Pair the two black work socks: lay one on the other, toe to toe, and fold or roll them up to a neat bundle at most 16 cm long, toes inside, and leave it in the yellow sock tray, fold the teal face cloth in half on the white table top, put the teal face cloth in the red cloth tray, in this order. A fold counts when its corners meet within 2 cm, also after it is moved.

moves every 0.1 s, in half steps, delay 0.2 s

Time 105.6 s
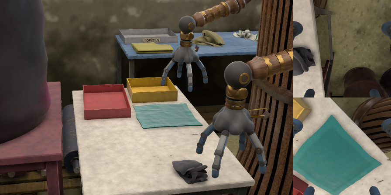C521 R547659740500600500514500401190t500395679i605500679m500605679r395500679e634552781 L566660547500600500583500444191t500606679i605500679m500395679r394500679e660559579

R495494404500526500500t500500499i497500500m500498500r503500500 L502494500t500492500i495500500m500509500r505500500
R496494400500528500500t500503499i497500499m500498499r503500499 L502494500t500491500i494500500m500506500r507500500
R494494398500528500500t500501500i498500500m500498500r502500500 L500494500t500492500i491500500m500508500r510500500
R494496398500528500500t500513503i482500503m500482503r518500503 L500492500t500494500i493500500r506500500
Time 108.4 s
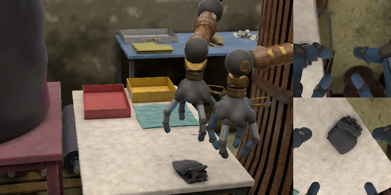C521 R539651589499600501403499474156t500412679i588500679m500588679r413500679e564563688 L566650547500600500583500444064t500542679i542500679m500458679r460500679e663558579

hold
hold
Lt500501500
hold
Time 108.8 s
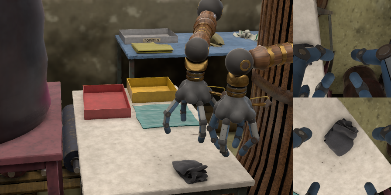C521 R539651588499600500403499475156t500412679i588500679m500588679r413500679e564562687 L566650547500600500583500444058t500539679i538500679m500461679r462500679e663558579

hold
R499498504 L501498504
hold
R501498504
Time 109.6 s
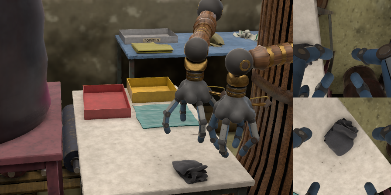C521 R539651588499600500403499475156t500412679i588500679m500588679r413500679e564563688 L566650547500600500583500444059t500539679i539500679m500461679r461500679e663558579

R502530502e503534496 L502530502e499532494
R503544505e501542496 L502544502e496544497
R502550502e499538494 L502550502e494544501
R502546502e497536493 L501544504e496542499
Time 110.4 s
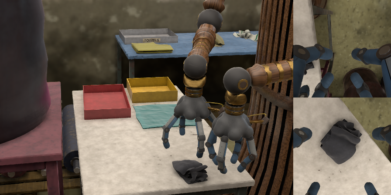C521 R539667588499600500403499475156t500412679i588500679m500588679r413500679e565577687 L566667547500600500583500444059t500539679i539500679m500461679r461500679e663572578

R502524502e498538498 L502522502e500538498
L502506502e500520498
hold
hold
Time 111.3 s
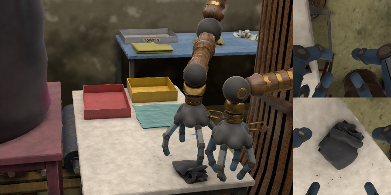C521 R539674588499600500403499475156t500412679i588500679m500588679r413500679e565584687 L566672547500600500583500444059t500539679i539500679m500461679r461500679e663579578

R502556502
R502562502498498498500
R502560502
R502552502
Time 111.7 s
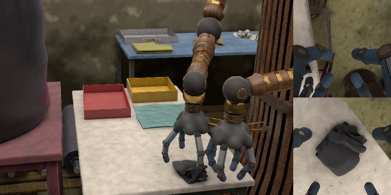C521 R539683588500600501403500475156t500412679i588500679m500588679r413500679e564583684 L566672547500600500583500444059t500539679i539500679m500461679r461500679e663579578

R502542502
R500524502
R502512502
R502504502
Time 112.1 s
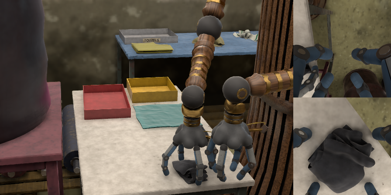C521 R539694588501600500403501474156t500412679i588500679m500588679r413500679e563580679 L566672547500600500583500444059t500539679i539500679m500461679r461500679e663579578

hold
Rm501500501
Rt500506500i497500500m501496501r503500500
Rt500511500i492500500m501490500r509500500
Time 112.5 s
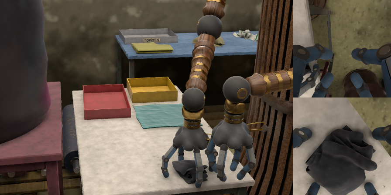C521 R539695588500600500403500474156t500412679i588500679m499588678r412500679e564580679 L566672547500600500583500444059t500539679i539500679m500461679r461500679e663579578

Rt500512500i488500500m501487500r513500500
Ri488500500r513500500
Rt500506500i499500500m500487501r513500501
Rm500487501r513500501
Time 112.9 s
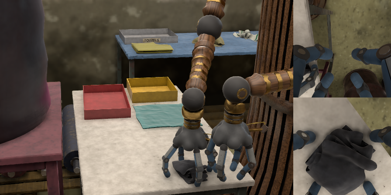C521 R539695587500600500403500474137t500423679i582500679m500580678r421500678e563580679 L566672547500600500583500444059t500539679i539500679m500461679r461500679e663579578

Rt500504500m500487500r513500500
Rt500505500m500488500r512500500
Rt500509500m500488500r512500500
Rt500511500m500488500r512500500
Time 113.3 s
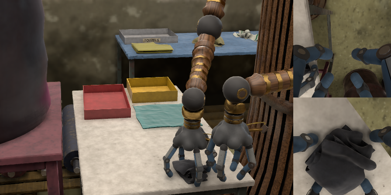C521 R539695587499600500403500474119t500429679i582500679m500568679r433500679e564580679 L566672547500600500583500444059t500539679i539500679m500461679r461500679e663579578

Rt500512500m500488500r512500500
Rt500512500m500488500r512500500
Rt500512500m500488500r512500500
Rt500512500m500488500r512500500
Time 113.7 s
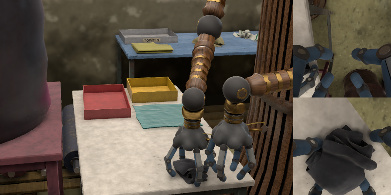C521 R539695587500600500403500474094t500443679i582500679m500557679r444500679e563580679 L566672547500600500583500444059t500539679i539500679m500461679r461500679e663579578

Rt500512500m500488500r512500500
Rt500512500m500488500r512500500
Rt500505498i490500500m500493498r507500498
Rt500517493i468500497m500476491r525500490
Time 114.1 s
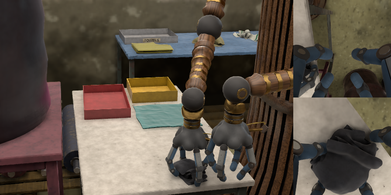C521 R539695588500600500403500474071t500455679i582500679m500546679r454500679e563580679 L566672547500600500583500444059t500539679i539500679m500461679r461500679e663579578

Rt500528487i449500490m500462480r539500480
Rt500529486i448500486m500461478r539500478
Rt500522490i464500488m500472485r528500485
Rt500514495i484500495m498484494r517500493
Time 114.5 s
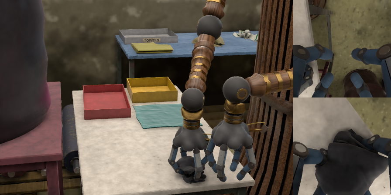C521 R539696588501600500403500474016t500479669i538500672m502515665r485500666e564580679 L566672547500600500583500444059t500539679i539500679m500461679r461500679e663579578

Rt500510498i498500501m497490499r513500497
Rt500507499i505501503m497494501r509500499
Rt500504501i510501504m497499503r504500501
R502500502t500502501i512501504m497502504r500500502
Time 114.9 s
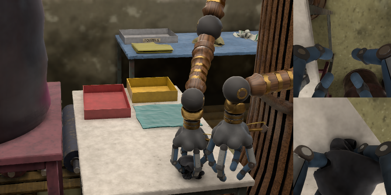C521 R539695588501600500403500474014t500480673i533499672m503513669r485500670e563580679 L566672547500600500583500444059t500539679i539500679m500461679r461500679e663579578

Rt500501502i512500504m497504504r498500503
R502496502t500500502i510500503m497504504r497499503
R502490502t500499502i508500503m498505504r497499503
R502480502i506500502
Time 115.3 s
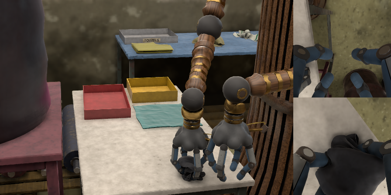C521 R539695588501600500403501474019t500479676i547500676m502518674r481501674e563580679 L566672547500600500583500444059t500539679i539500679m500461679r461500679e663579578

R502468502m499503502r498499502
R501458504i503500500
R501448504t500500501i502500500m500502501r498499501
R502440502i502500500
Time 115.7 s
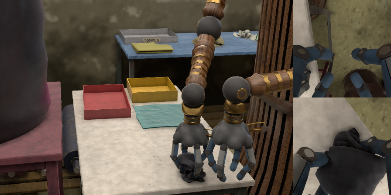C521 R539688588500600500403500474025t500477678i552500678m500522677r478501677e564582683 L566672547500600500583500444059t500539679i539500679m500461679r461500679e663579578

R502434500t500499501
R500434500m500501501r500500501
R502442502
R502458502t500501500
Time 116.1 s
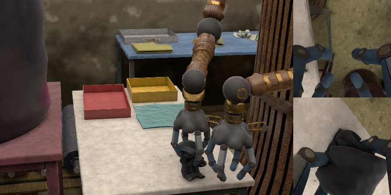C521 R539675588500600499403500474028t500476679i554500678m500523678r477500678e565584687 L566672547500600500583500444059t500539679i539500679m500461679r461500679e663579578

R502474502
R502486502
hold
Rm500499500
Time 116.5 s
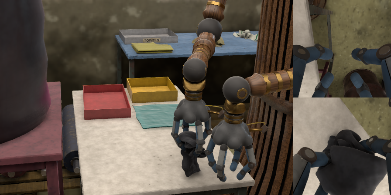C521 R539668588500600500403500474028t500476679i554500678m500524679r477501679e565585688 L566672547500600500583500444059t500539679i539500679m500461679r461500679e663579578

hold
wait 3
R500488514
R500476528
R500460553
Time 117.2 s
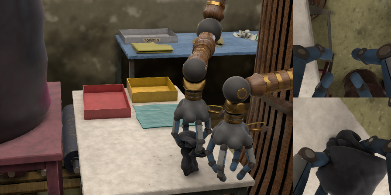C521 R539668588501600500403500474028t500476679i554500678m500523679r477501679e566585689 L566672547500600500583500444059t500539679i539500679m500461679r461500679e663579578

R500450573
R498452587502496500500
R499462595502492500500
R498478601502490500500
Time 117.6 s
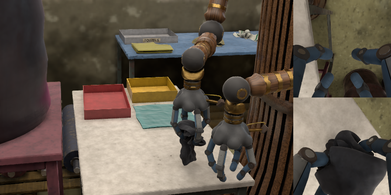C521 R538659600501600499403500474028t500476679i554500678m500523679r477501679e572591702 L566672547500600500583500444059t500539679i539500679m500461679r461500679e663579578

R499488607502488500500
R499492609502486500500
R497494609502486500500
R497494609504486501500
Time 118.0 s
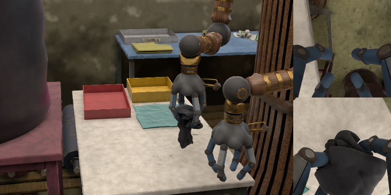C521 R538654623501600499406500466027t500476679i554500678m500523679r477501679e585595718 L566672547500600500583500444059t500539679i539500679m500461679r461500679e663579578

R496494611504486501500
R498494611502486500500
R499494609502484500500
R497494609502484500500
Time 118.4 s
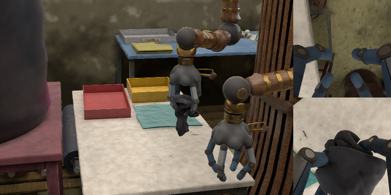C521 R537652646501600499410500456027t500476679i554500678m500523679r477501679e601595731 L566672547500600500583500444059t500539679i539500679m500461679r461500679e663579578

R497494609502486500500
R496492611502486500500
R496492611502486500500
R497494609502486500500
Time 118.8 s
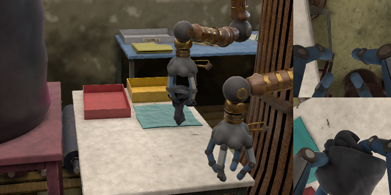C521 R536651670501600499416500446027t500476679i554500678m500523679r477501679e614593741 L566672547500600500583500444059t500539679i539500679m500461679r461500679e663579578

R497494609502486500500
R497494609502486500500
R499494609502486500500
R497492609502486502500
